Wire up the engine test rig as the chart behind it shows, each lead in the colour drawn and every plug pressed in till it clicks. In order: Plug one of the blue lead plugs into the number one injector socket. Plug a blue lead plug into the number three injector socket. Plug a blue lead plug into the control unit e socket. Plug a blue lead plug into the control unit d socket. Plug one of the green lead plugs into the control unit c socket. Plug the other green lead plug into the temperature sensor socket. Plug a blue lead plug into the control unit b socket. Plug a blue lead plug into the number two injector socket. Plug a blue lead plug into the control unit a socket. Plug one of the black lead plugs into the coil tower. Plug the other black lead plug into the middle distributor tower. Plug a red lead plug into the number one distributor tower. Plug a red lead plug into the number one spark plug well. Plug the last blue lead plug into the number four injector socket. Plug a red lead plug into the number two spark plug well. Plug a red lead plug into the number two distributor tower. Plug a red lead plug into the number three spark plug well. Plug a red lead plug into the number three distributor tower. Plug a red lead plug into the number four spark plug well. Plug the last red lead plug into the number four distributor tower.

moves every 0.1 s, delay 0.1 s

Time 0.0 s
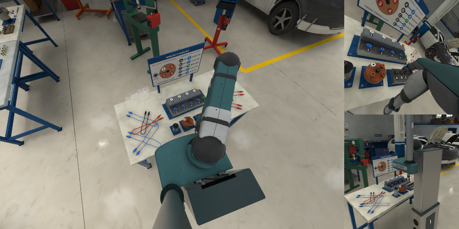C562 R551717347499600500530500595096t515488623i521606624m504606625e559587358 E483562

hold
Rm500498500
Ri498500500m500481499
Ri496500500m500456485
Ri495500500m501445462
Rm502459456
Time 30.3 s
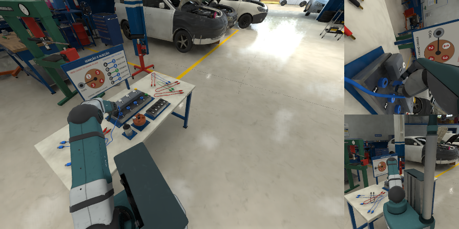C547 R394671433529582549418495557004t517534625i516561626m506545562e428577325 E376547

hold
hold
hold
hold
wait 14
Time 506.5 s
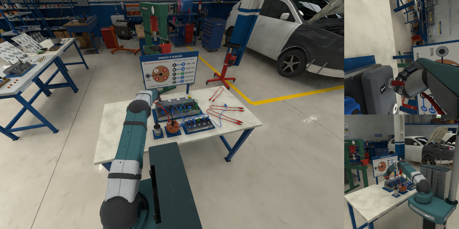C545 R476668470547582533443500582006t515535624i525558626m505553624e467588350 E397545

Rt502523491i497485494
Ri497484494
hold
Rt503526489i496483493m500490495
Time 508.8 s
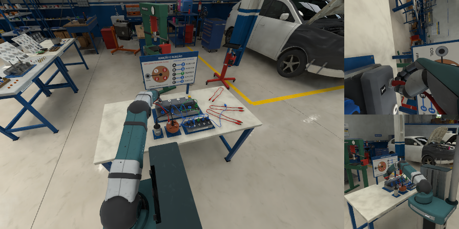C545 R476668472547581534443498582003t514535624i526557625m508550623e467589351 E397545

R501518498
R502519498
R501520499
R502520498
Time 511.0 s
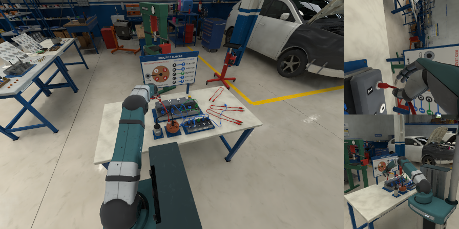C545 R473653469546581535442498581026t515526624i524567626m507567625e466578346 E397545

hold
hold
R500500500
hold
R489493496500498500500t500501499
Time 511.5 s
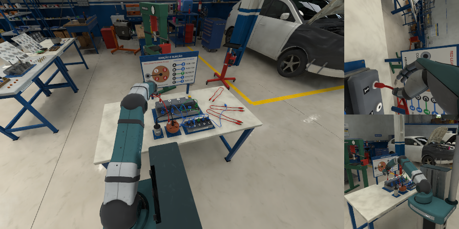C545 R473651469546581535442498581025t515527625i524567626m507567625e466576345 E397545

R470481487500495500500
R457467481501493499500
R457458480502491497500t500499500
R469465485502492497500
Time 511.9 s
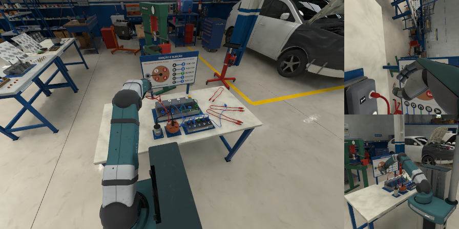C545 R461642464544580539436497577024t515528624i524567626m507567625e462569341 E397545

R485482493
hold
hold
R500500500
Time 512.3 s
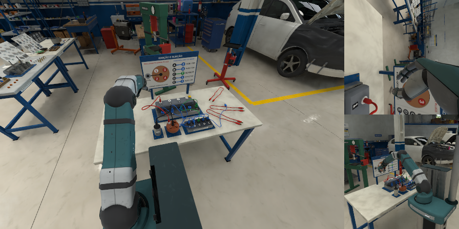C545 R455635461544579543432498574025t515527624i524567626m507567625e459562336 E397545

R500499499500500500500
hold
hold
hold
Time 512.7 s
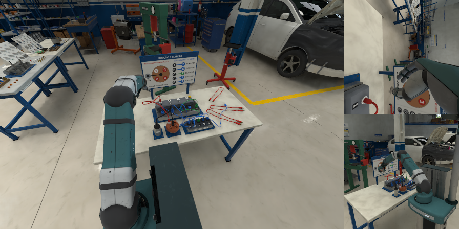C545 R455634461544579543432498574025t515527624i524567626m507567625e459562336 E397545

hold
hold
hold
hold
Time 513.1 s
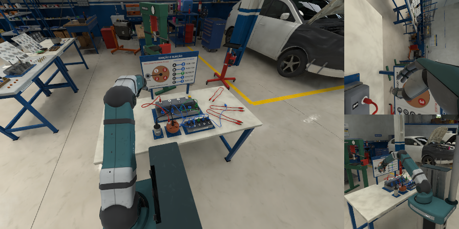C545 R455634461544579543432498574025t515527624i524567626m507567625e459562336 E397545

hold
Rt500497501i500504501m499497499
Rt499487502i498516502m499486490
Rt500474502i496527501m499477471
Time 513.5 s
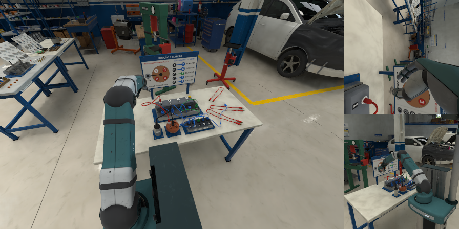C545 R455634461544579543432498574029t515523625i524572627m506562622e459562336 E397545

R500500500t500468499i493532498m500482462
Rt501473497i495523496m501490466
Ri495513496m501499479
Rt500493498m500500490
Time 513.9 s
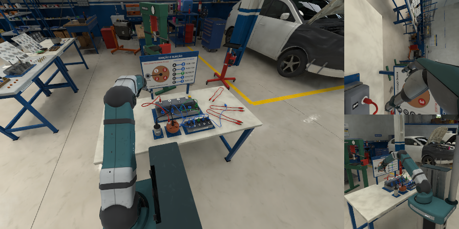C545 R455634461544579543432498574066t515492624i517603625m506543582e459562336 E397545

Rm500500495
Rm500500498
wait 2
R500500500
hold
B497500500
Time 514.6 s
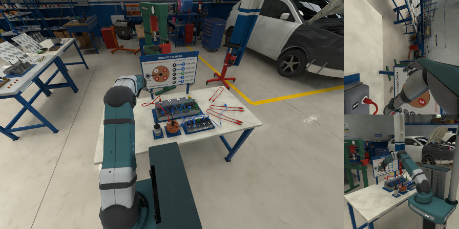C545 R455634461544579543432498574072t515488623i515606623m506544575e459562336 E397545

B492500501
B487500501
B483500501
B480500501
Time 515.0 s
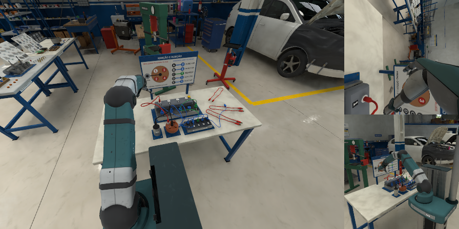C545 R455634461544579543432498574072t515488623i515606623m506544575e459562336 E397545

B475500502
B471500502
B467500503
B463500503
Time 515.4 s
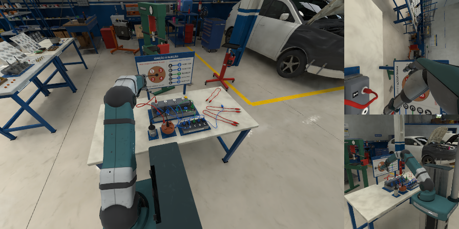C545 R455634461544579543432498574072t515488623i515606623m506544575e461562337 E397545

B459500503
B455500503
B452500504
B448500504
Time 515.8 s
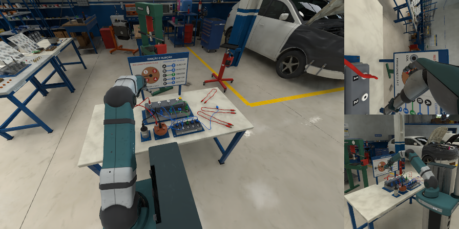C545 R455634461544579543432498574072t515488623i515606623m506544575e459562336 E397545

B445500504
B441500505
B438499505
B436499505
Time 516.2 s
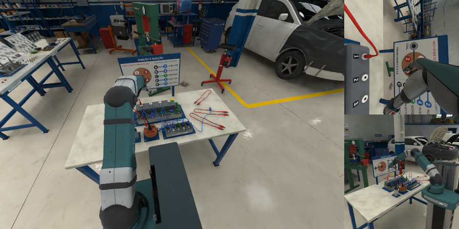C545 R455634461544579543432498574072t515488623i515606623m506544575e459562336 E397545

B434500504
B431500503
B428500505
B427499506
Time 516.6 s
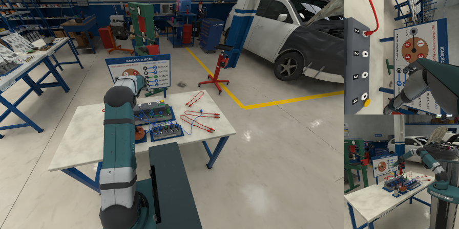C545 R455634461544579543432498574072t515488623i515606623m506544575e463562337 E397545

B425499506
B424500505
B422500504
B420500505
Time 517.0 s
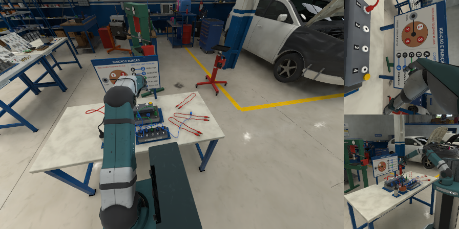C545 R455634461544579543432498574072t515488623i515606623m506544575e463562337 E397545

B420499506
B420499506
B419499506
B420500504
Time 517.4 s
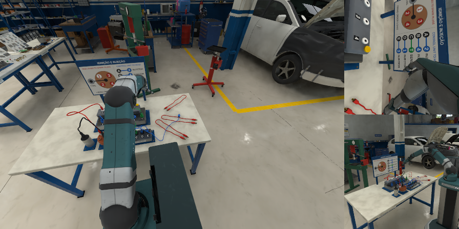C545 R455634461544579543432498574072t515488623i515606623m506544575e463562337 E397545

B420500505
B420499506
B420499507
B421500505
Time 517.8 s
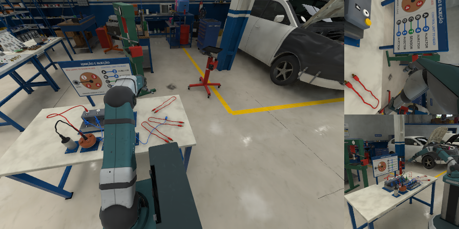C545 R455634461544579543432498574072t515488623i515606623m506544575e463562337 E397545

B423500504
B424500505
B426499506
B427500506
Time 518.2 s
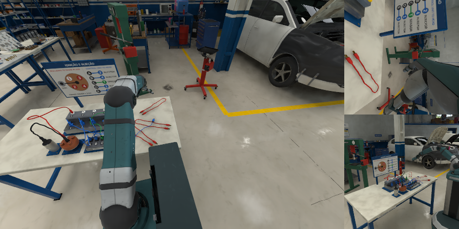C545 R455634461544579543432498574072t515488623i515606623m506544575e459562336 E397545

B429500505
B431500504
B434500506
B437500505
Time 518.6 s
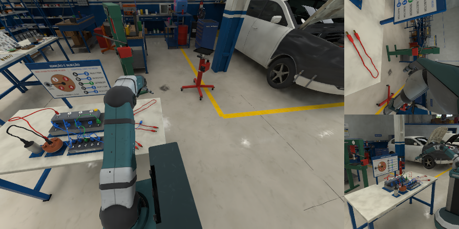C545 R455634461544579543432498574072t515488623i515606623m506544575e459562336 E397545

B440500505
B442500505
B445500504
B449500504
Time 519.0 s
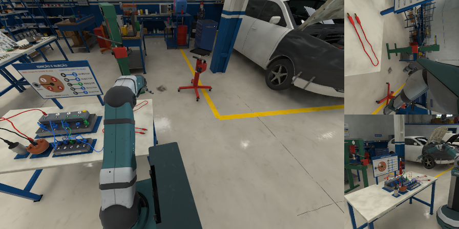C545 R455634461544579543432498574072t515488623i515606623m506544575e461562337 E397545

B452500504
B456500504
B460500503
B464500503
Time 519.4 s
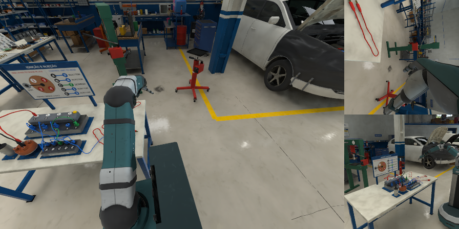C545 R455634461544579543432498574072t515488623i515606623m506544575e461562337 E397545

B468500502
B472500502
B476500502
B481500502
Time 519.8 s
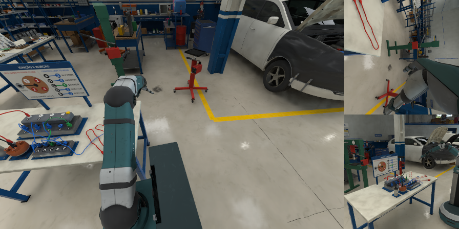C545 R455634461544579543432498574072t515488623i515606623m506544575e460562336 E397545

B485500501
B489500500
B493500500
hold
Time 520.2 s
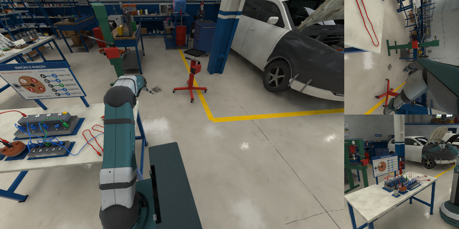C545 R455634461544579543432498574072t515488623i515606623m506544575e459562336 E397545

hold
hold
hold
hold
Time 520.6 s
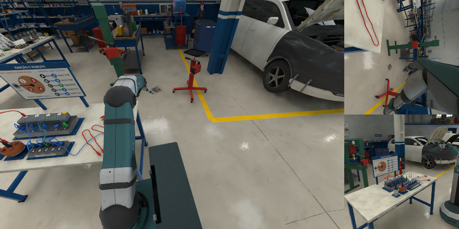C545 R455634461544579543432498574072t515488623i515606623m506544575e459562336 E397545

hold
hold
hold
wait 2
E510500
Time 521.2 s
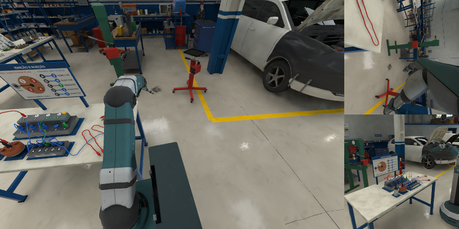C545 R455634461544579543432498574072t515488623i515606623m506544575e459562336 E397545

E535501
E569501
E602502
E621503
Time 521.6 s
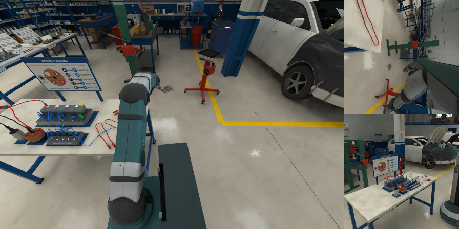C545 R491634466550579535445498583072t515488623i515606623m506544575e476562342 E406545

E623503
E606503
E573502
hold
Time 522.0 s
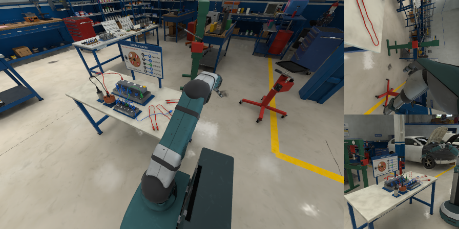C546 R608634441561579506493498600072t515488623i515606623m506544575e533562341 E436546

hold
hold
hold
hold
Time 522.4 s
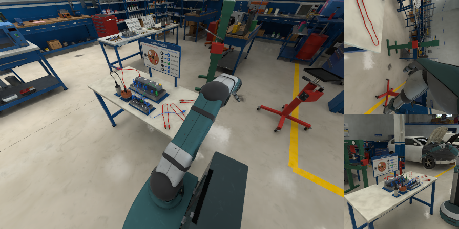C546 R620634434562579502499498600072t515488623i515606623m506544575e539562339 E439546

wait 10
R476513504500496499500t500504501i500492502
R452526508500492498500t500512501i500481502
R439532509500490498500t500512501
R440532509500490498500t500513500i500487500
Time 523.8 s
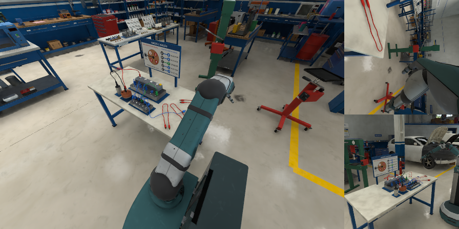C546 R605642437563577507490498600054t515498624i515590625m506544575e534559340 E439546

R440532509500490499500t500512500i500488500
R439533510500490499500t500513500i500487500
R439533510500489498500t500513500i500488500
R439533510500489498500t500511500i500489500
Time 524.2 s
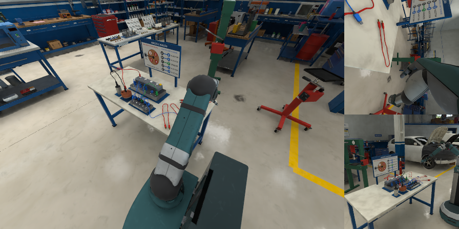C546 R584654441563576516478498598035t515511624i515577625m506544575e528558342 E439546

R440533510500489498500t500510500i500495500
R439532510500489498500t500509500i500495500
R438533510500488498500t500501499i500495499m500500499
R439532510500489498500t501510498i502484497m500500497
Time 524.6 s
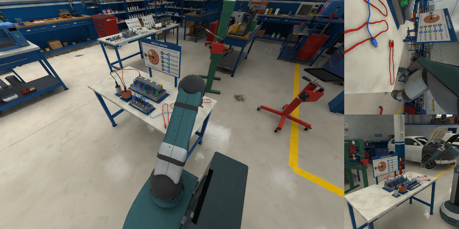C546 R559667445562574526463499593019t515523624i515569625m506544575e521561348 E439546

R440532509500489499500t500502500i500497500m500500499
R442530509501489499500t501513497i501490497m500500499
R451526507501491499500t499499501i498508501m500500502
R461521506501492499500i499507501
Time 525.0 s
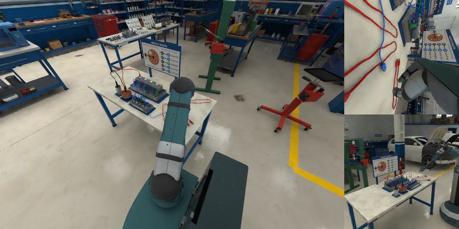C546 R536680449559572536449500586005t516531623i516559623m506543573e513567355 E439546

R471515505500494499500i499509502
R477510504500496499500
R487505502500498500500
R494502501
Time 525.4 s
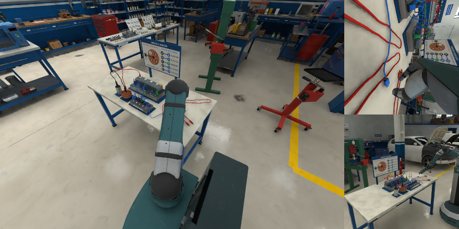C546 R525686451557571540442500582014t515526624i515568625m506544574e508572359 E439546

hold
hold
hold
hold
R507511510501500499500
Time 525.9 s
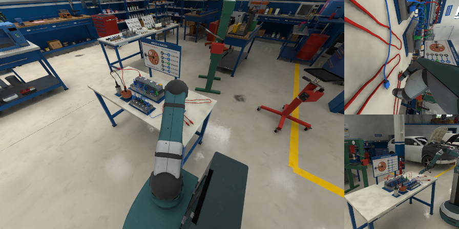C546 R525686451557572540442500582015t515526624i515568625m506544574e507572360 E439546

R513522520502501498500
R513528520
R509524513
R504518506501500499500
